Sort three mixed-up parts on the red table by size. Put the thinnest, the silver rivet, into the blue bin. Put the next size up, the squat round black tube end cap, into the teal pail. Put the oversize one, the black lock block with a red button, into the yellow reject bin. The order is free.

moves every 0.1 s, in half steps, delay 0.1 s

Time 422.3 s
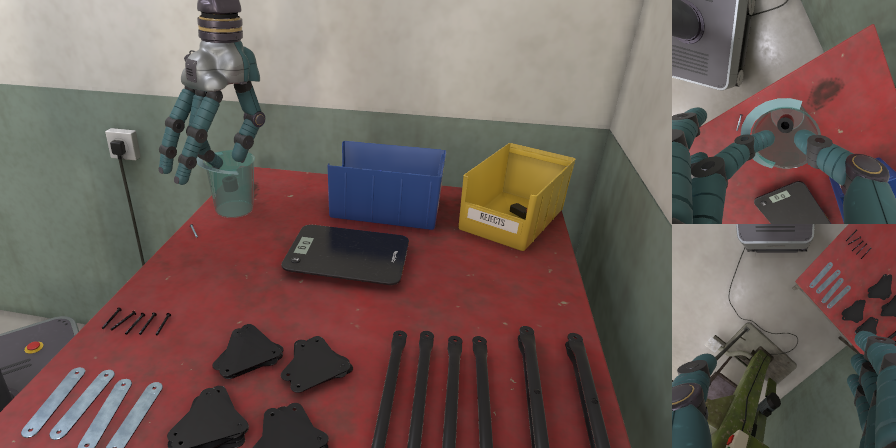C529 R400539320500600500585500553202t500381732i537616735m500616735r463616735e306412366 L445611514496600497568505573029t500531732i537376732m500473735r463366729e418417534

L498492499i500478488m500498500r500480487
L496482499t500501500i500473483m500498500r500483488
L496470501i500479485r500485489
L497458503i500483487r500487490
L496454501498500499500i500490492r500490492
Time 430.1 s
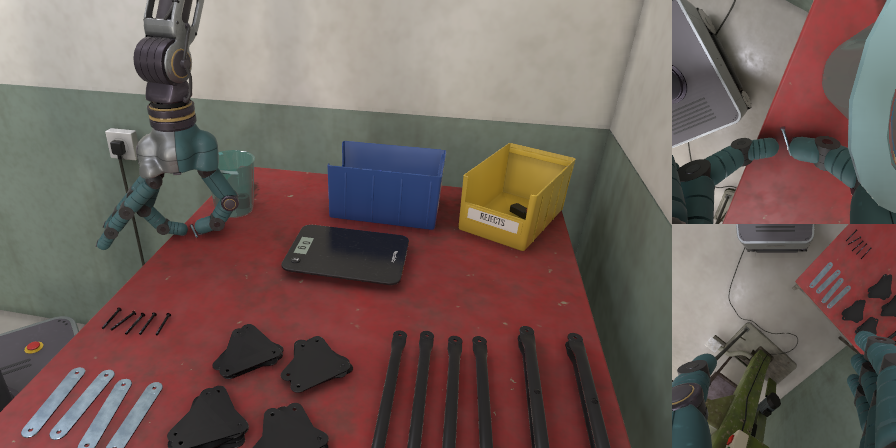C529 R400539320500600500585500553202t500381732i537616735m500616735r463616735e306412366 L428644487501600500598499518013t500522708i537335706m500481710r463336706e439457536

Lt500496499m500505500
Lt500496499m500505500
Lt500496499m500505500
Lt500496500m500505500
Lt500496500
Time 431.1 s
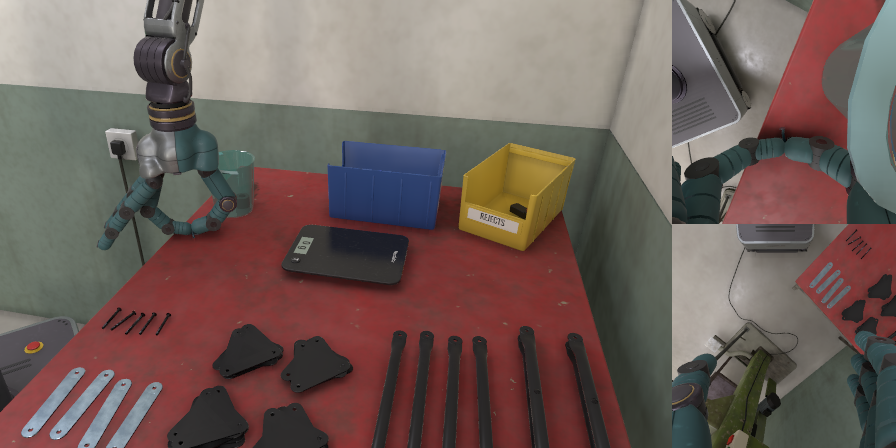C529 R400539320500600500585500553202t500381732i537616735m500616735r463616735e306412366 L428644487501600500598499518000t500515708i537338709m500490710r463339709e439457536

L498492501i500510508r500510508
L498484501i500510507r500510507
L498476499i500510507r500511507
L498470499i500511507r500511507
L496464501i500511507r500510506
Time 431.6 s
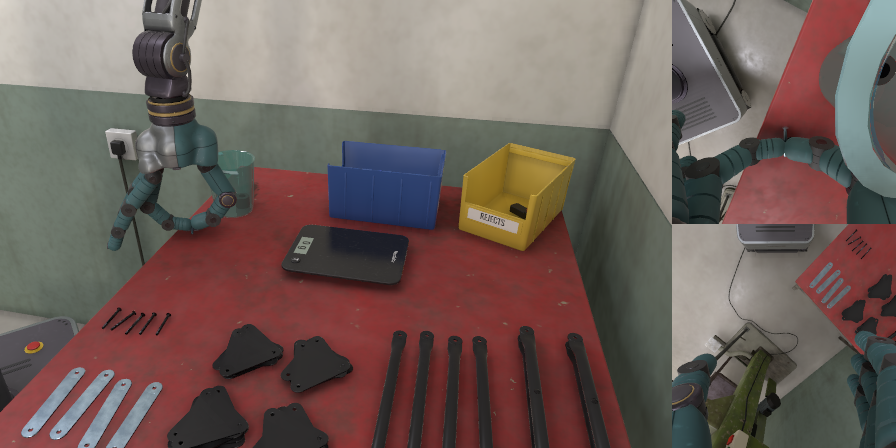C529 R400539320500600500585500553202t500381732i537616735m500616735r463616735e306412366 L428640487501600500598499518000t500515708i537354721m500491710r463356721e438454536

L496460501i500511506r500509505
L498460499i500508505r500508505
L498466499i500506503
L498480501
hold
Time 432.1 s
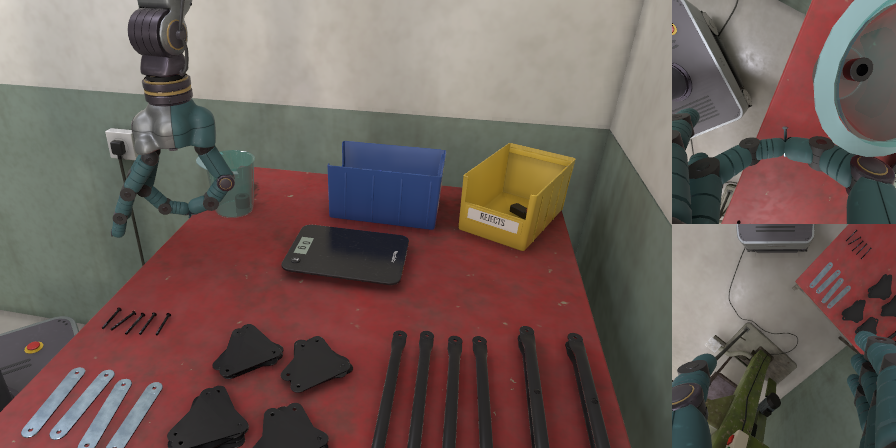C529 R400539320500600500585500553202t500381732i537616735m500616735r463616735e306412366 L428631487501600500598499518000t500515708i537368729m500491710r463367728e435443533

hold
hold
hold
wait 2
L496496499
hold
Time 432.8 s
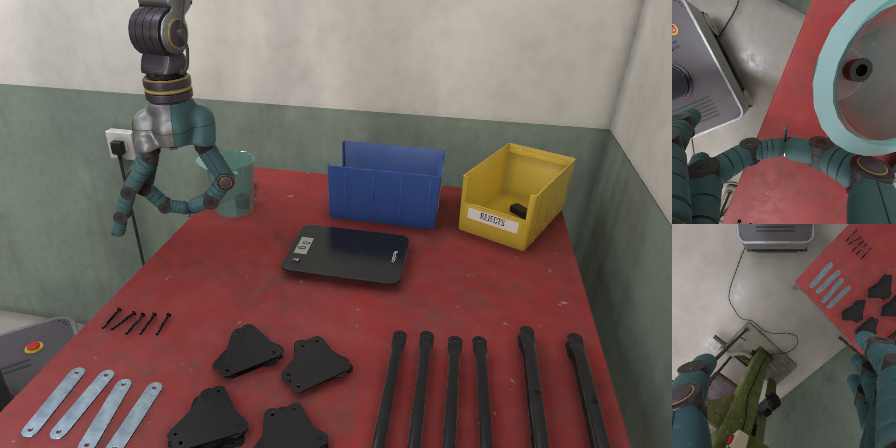C529 R400539320500600500585500553202t500381732i537616735m500616735r463616735e306412366 L428631487501600500598499518000t500515708i537369729m500491710r463368729e435442533

hold
L498494501
L504482501
L510466503
L517448505
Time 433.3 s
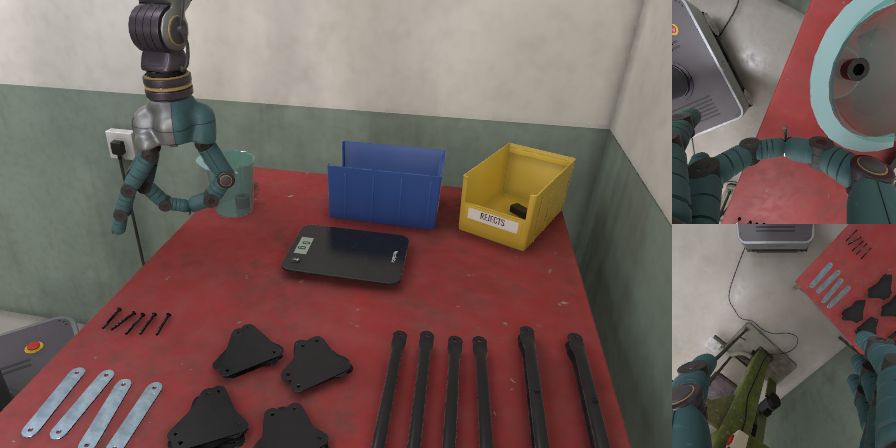C529 R400539320500600500585500553202t500381732i537616735m500616735r463616735e306412366 L429629487501600500598499518000t500515708i537369729m500491710r463368729e435441532

L525436507e472426460
L536428511501500502500e466418452
L547426510e462424461
L550436509499492502500e464450495
L545452509496482505500e474482532
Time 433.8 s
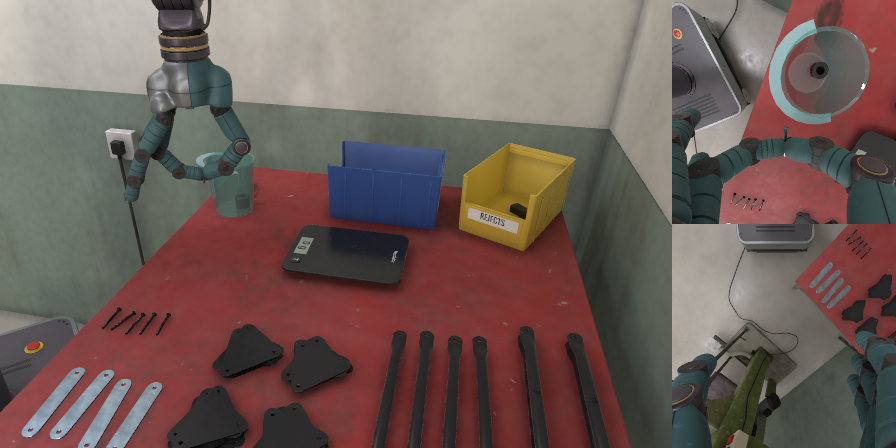C529 R400539320500600500585500553202t500381732i537616735m500616735r463616735e306412366 L439612489501600500598500518000t500515708i537369729m500491710r463368729e425420524

L540462512496478507500e480498546
L544466513493472508500
L557466513491462510500
L571466515486452511500
L580472518483446509500
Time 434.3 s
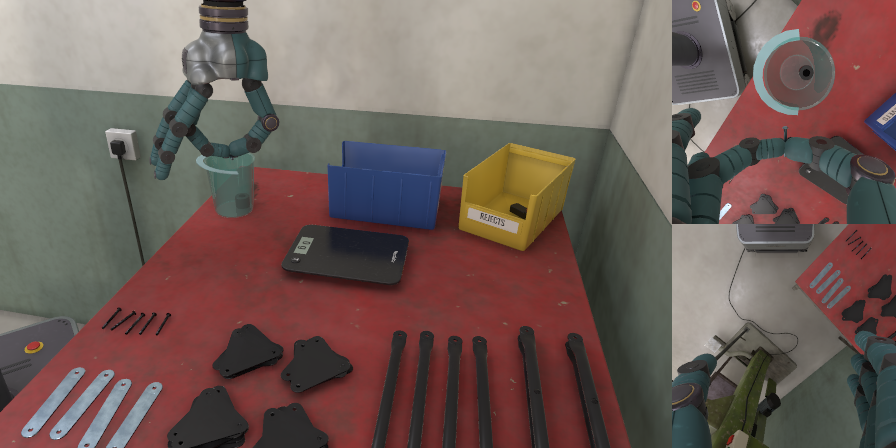C529 R400539320500600500585500553202t500381732i537616735m500616735r463616735e306412366 L453602492494600494589508545000t500515708i537369729m500491710r463368729e418417534

L585480522481444509500
L587488522479444506500e498554570
L587494522480442504500e499556566
L587498522479442500500
L587498522478442497500
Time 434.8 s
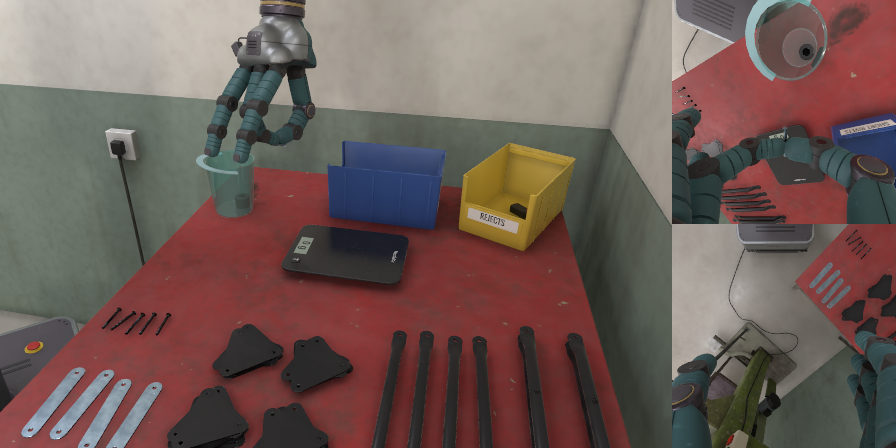C529 R401539320500600500585500553202t500381732i537616735m500616735r463616735e306412366 L476598496494596474553525581000t500515708i537369729m500491710r463368729e416427551

L585498522478442496500
L585498522480444492500
L584498521480444490500
L584500519481442488500
L585498517481442486500
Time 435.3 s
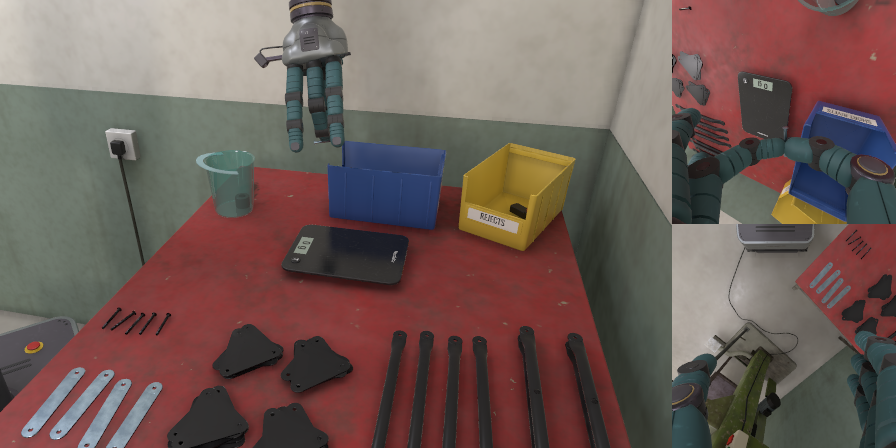C529 R400539320500600500585500553202t500381732i537616735m500616735r463616735e306412366 L501598501516590459507540591000t500515708i537369729m500491710r463368729e414438562

L583498517484442485500
L583498517484442483500
L581498514487442481500
L579498513489444480500
L576496510491448481500
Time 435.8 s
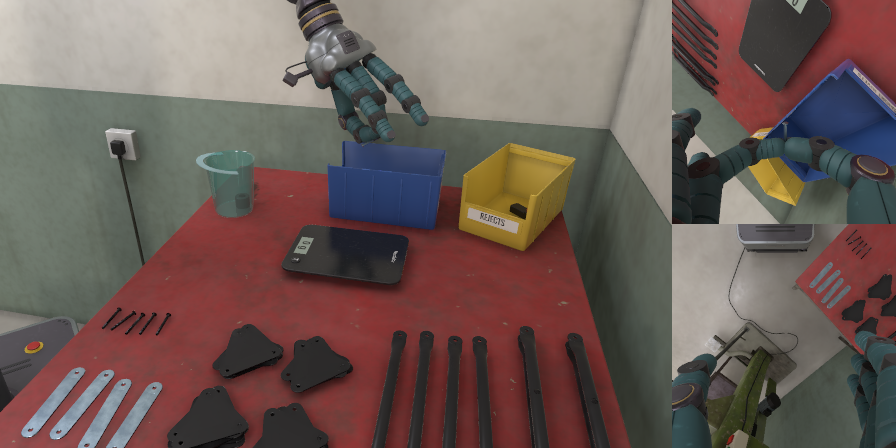C529 R400539320500600500585500553202t500381732i537616735m500616735r463616735e306412366 L525599506547581464466554577000t500515708i537369729m500491710r463368729e415444566

L566496511495456482500m500503498
L554496508496462484500
L538496507500472487500
L524496505500480492500
L511496503
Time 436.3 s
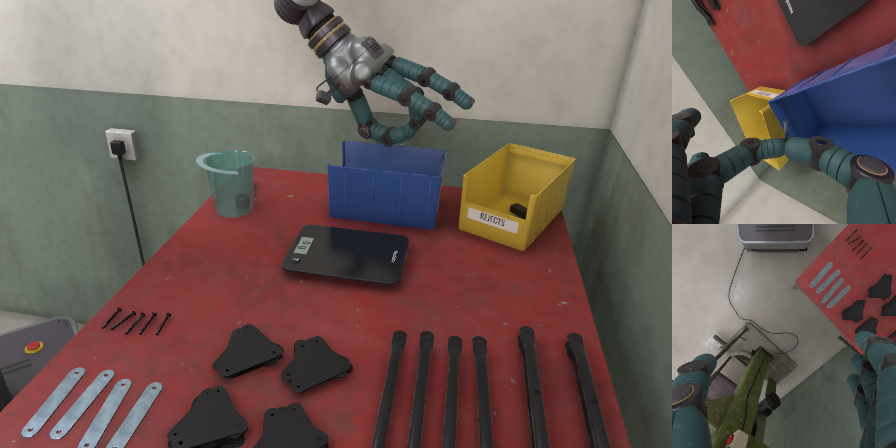C529 R401539320500600500585500553202t500381732i537616735m500616735r463616735e306412366 L541599509566572481449562559000t500514707i537369729m500492710r463368729e422448560

hold
L497496503501500498500
hold
L496496501
hold
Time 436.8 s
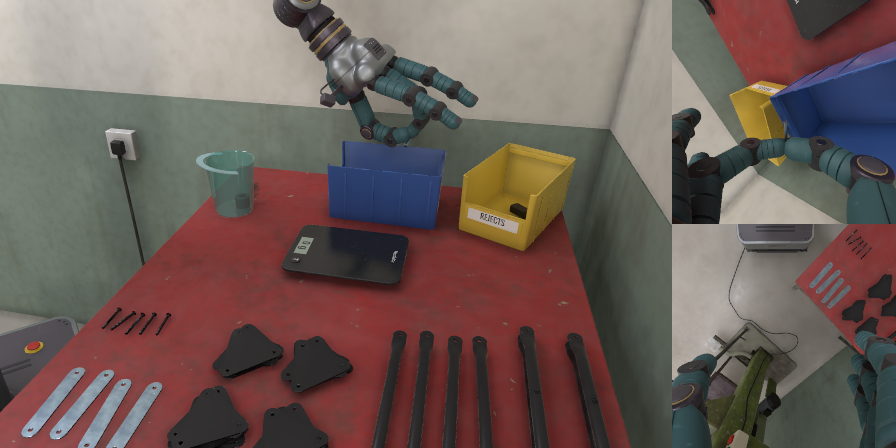C529 R400539320500600500585500553202t500381732i537616735m500616735r463616735e306412366 L543599509568571483448563558000t500514707i537369729m500492710r463368729e423448559

L498496499
L496502499
L492516498498500501500
L489532497496500501500
L490544497495500503500
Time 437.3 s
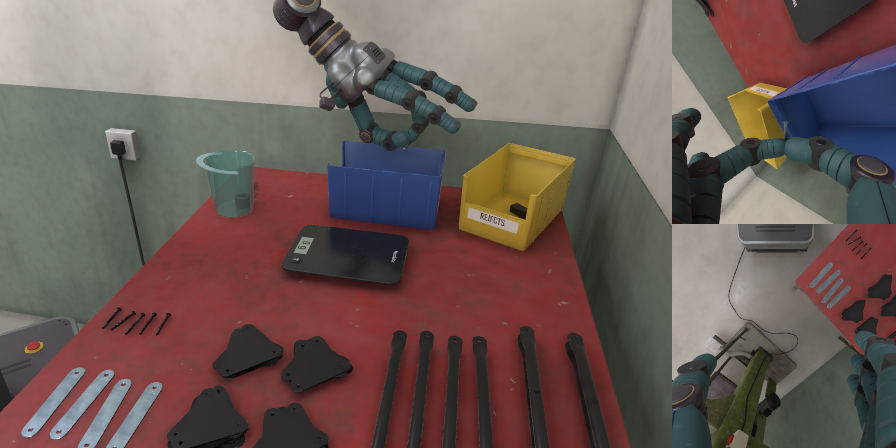C529 R400539320500600500585500553202t500381732i537616735m500616735r463616735e306412366 L542602508567572482448563557000t500514707i537369729m500492710r463368729e423449559

L494556498496500501500
L496568499
L496574501
L496568501
L496558501
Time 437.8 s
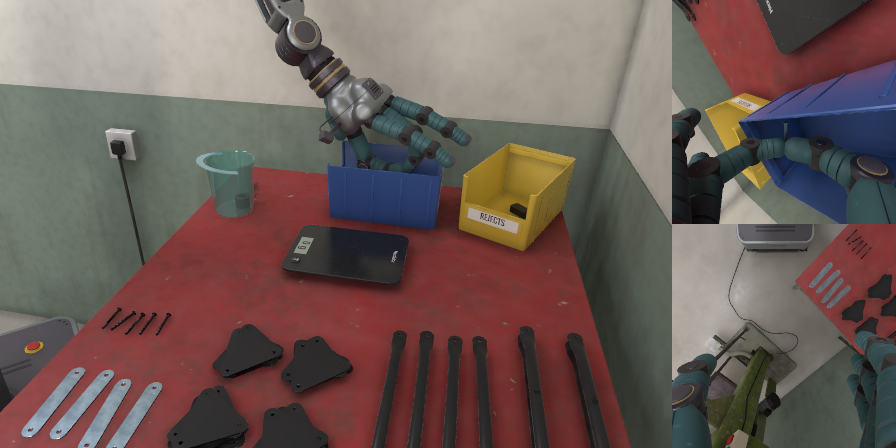C529 R400539320500600500585500553202t500381732i537616735m500616735r463616735e306412366 L541620508566572480447564556000t500514707i537369729m500492710r463368729e426466563

L496548501
L496534501e506546502
L496520501500500500500e504530499
L498508501e506518495
Le502514499
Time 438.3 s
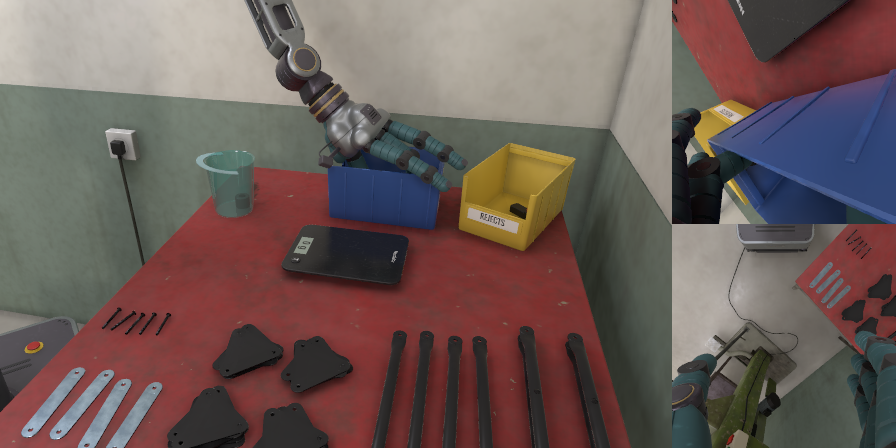C529 R400539320500600500585500553202t500381732i537616735m500616735r463616735e305412366 L541631508567572480447564556000t500514707i537369729m500492710r463368729e428478564

hold
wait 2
L498496501
Lm500502499
Lt500499500m500501500
Lt500501500m500499500
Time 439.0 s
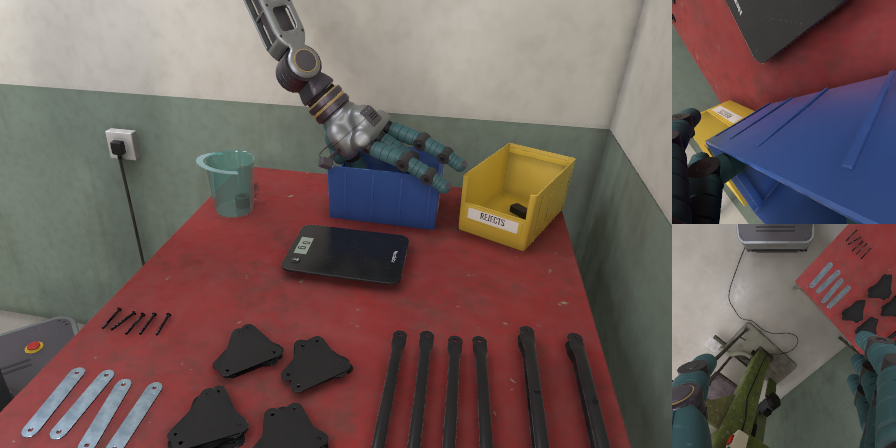C529 R400539320500600500585500553202t500381732i537616735m500616735r463616735e306412366 L541632508566572480447564556000t500514707i537369729m500492710r463368729e427479565

Lt500502500m500498500
Lt500503500i500498499m500497500r500498499
Lt500508500i500483490m500491500r500483490
Li500478487m500491500r500478486
Lt500504500i500479486r500479486
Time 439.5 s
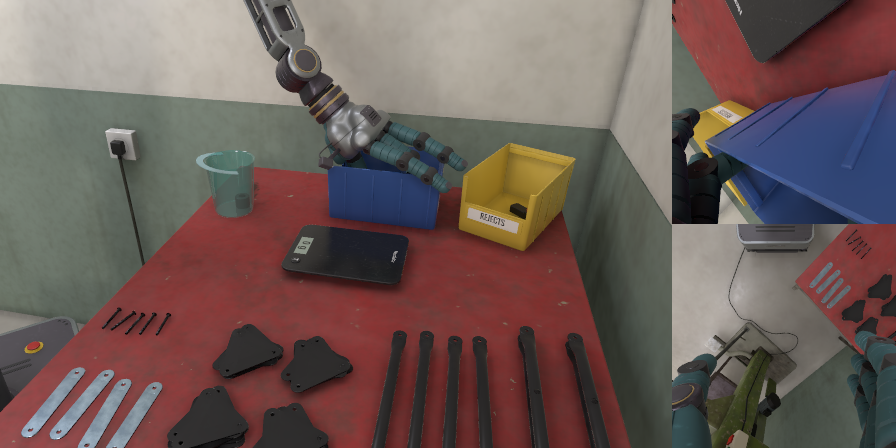C529 R400539320500600500585500553202t500381732i537616735m500616735r463616735e306412366 L541632508566572480447564556002t500518708i537365727m500488710r463364727e427479565

Li500484488r500484488
Li500489491r500489491
L498494501i500492494m500499500
L498482501
L498466501i500499499r500496496
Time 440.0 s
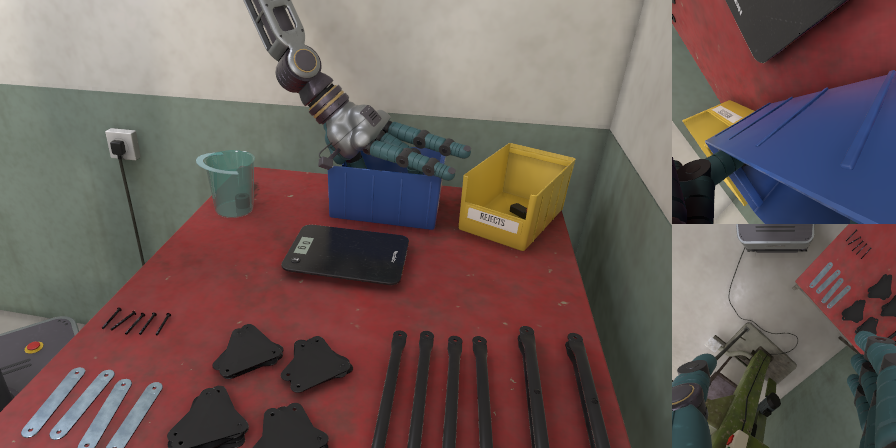C529 R400539320500600500585500553202t500381732i537616735m500616735r463616735e306412366 L541631508566572480447564556013t500522707i537337708m500481710r463339710e427479565

L498448499i500498498
L496434499
L498416499r500495495
L498406499499500502500
L500408500500500506500
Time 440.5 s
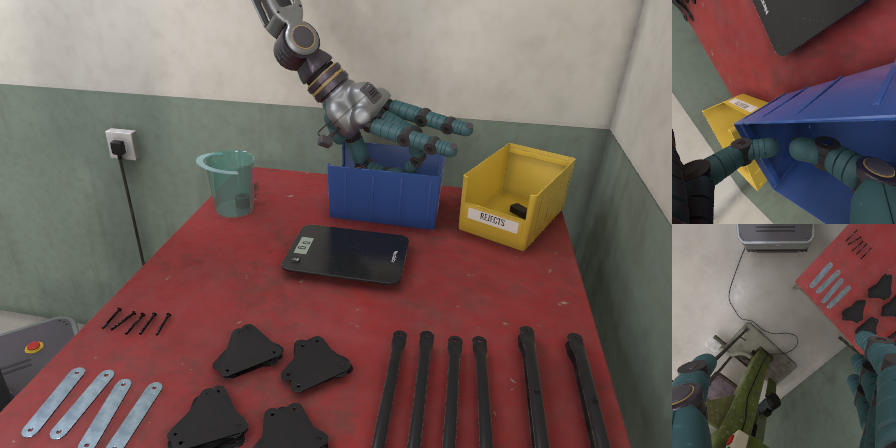C529 R400539320500600500585500553202t500381732i537616735m500616735r463616735e306412366 L541615508567572480447564556014t500522708i537338709m500480710r463339710e425461562

L500420500503498511500
L500438500504498514500
L501454498504498514500
L500472500503498509500
hold
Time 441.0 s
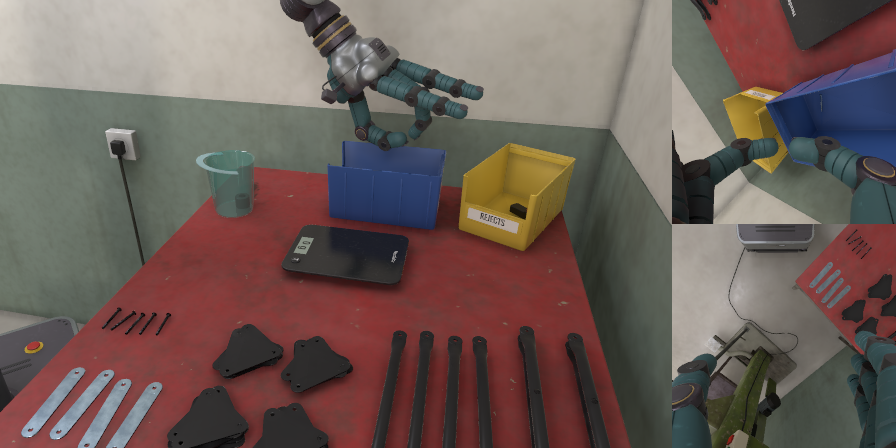C529 R400539320500600500585500553202t500381732i537616735m500616735r463616735e306412366 L541600508561577482441559556014t500522708i537338709m500480710r463340710e426442551

hold
hold
hold
hold
L494482500t500506500m500494500
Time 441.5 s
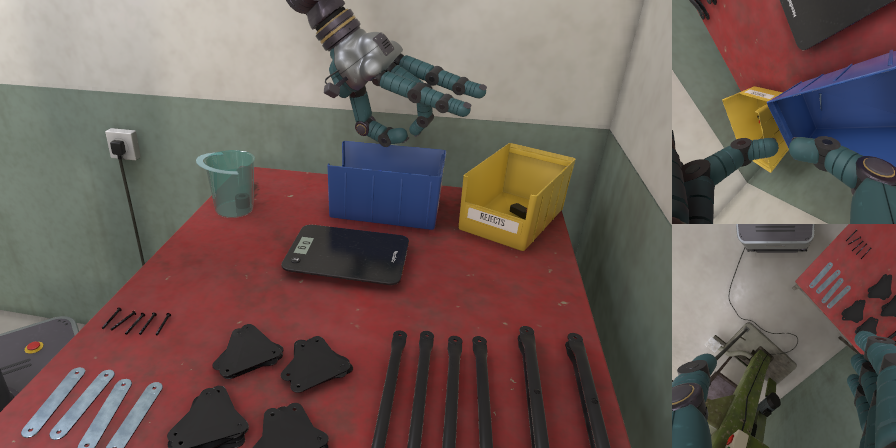C529 R400539320500600500585500553202t500381732i537616735m500616735r463616735e305412366 L541599508560579483440557556014t500522708i537338709m500480710r463340710e427440547

L487468500t500512500m500489500
L479454500t500516500m500484500
L471448498t500516508m500483511
L459448498t500518521m500483522
L448454499t500517522m500489518
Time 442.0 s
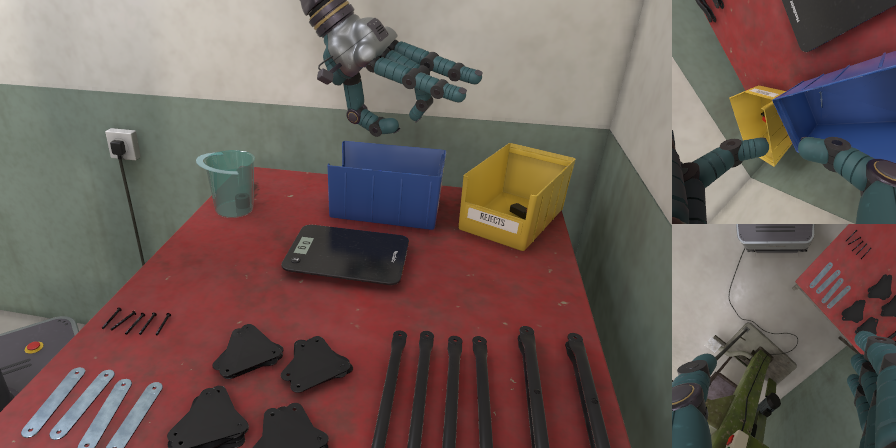C529 R400539320500600500585500553202t500381732i537616735m500616735r463616735e306412366 L538591507560578484440557556044t500537709i537338709m500464713r463340710e422432546

L446468498t500517515m500485511e473472513
L452480498t500515506m500484505
L463490499t500511502
L473496498t500505499
L484498497t500502499
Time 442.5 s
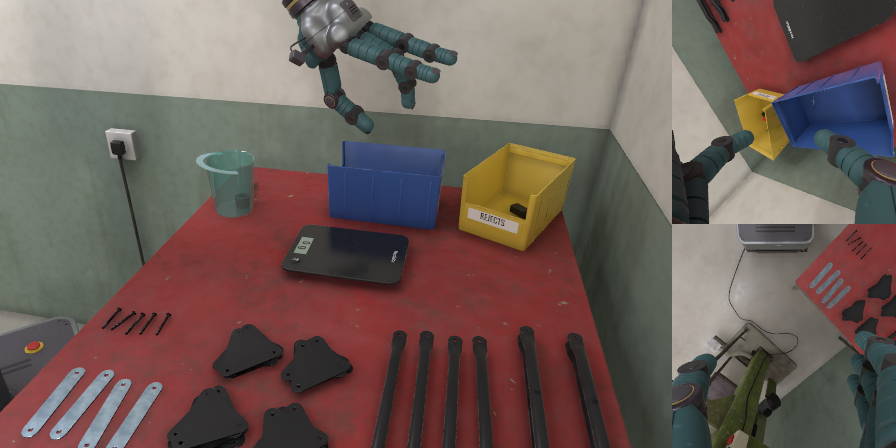C529 R400539320500600500585500553202t500381732i537616735m500616735r463616735e306412366 L525583507560578484440557556096t500563733i537338709m500439735r463340710e415423548

hold
hold
hold
hold
hold
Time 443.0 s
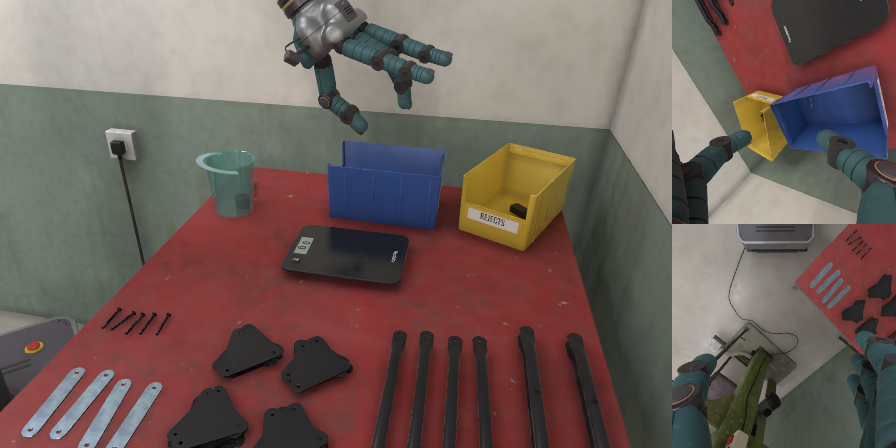C529 R400539320500600500585500553202t500381732i537616735m500616735r463616735e306412366 L524584506560579484440557556099t500565732i537338709m500438735r463340710e414423549

hold
hold
L498494501
hold
hold
L496496501
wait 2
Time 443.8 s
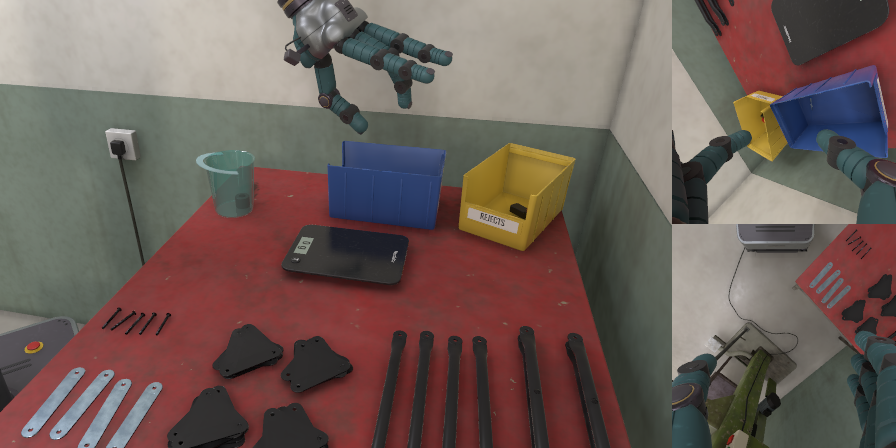C529 R400539320500600500585500553202t500381732i537616735m500616735r463616735e306412366 L524584506560579484440557556099t500565732i537338709m500438735r463340710e414423549

hold
hold
hold
hold
hold
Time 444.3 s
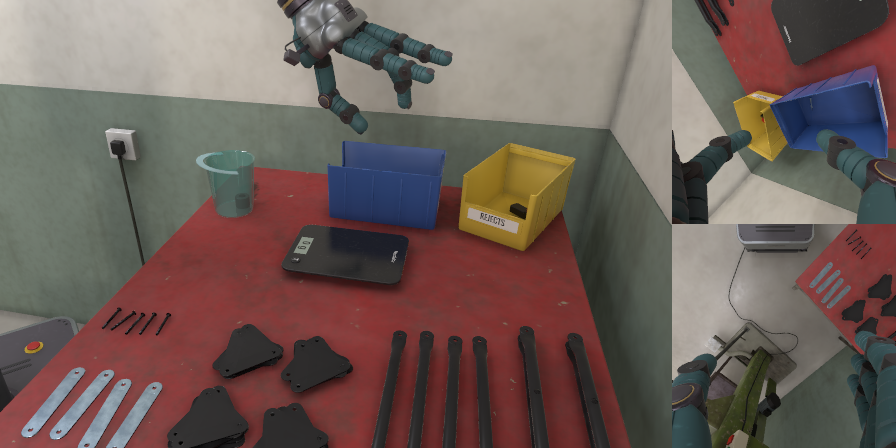C529 R400539320500600500585500553202t500381732i537616735m500616735r463616735e306412366 L524584506560579484440557556099t500565732i537338709m500438735r463340710e414423549

done
